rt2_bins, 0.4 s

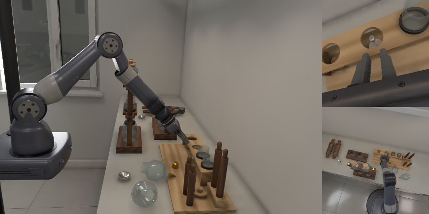R 690 143 930, 68 -6 -73, -9 -100 0, 20. Base. Camera 430 -908 1399, 12 95 -28, 99 -11 5

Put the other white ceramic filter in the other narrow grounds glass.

0 139 129 139 131 164 125 210 128 128 128
